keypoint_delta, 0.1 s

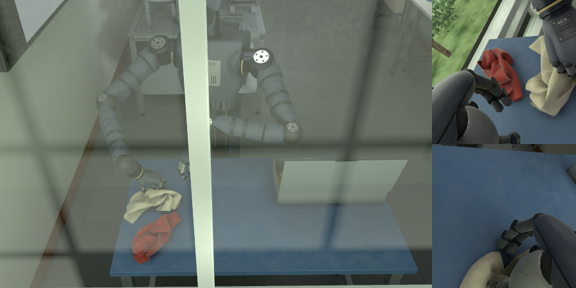R -288 1258 1346, -2 100 -1, 86 2 51, 44, tips 15 17 124, 24 76 125, 6 76 125, -10 41 66, -22 39 60. L -122 1120 1297, 0 100 0, 67 0 75, 36, tips 15 -21 124, 23 -72 125, 6 -72 125, -10 -40 66, -22 -39 59. Base. Camera 1272, -1 60 80, 100 2 0

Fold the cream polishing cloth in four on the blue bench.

R500503501501500500494501496t500502500i500499501m501498501r500499500l500500500 L500500499497500498503500504t500500500i500500500m500500500r500500500l500500500 B500500500
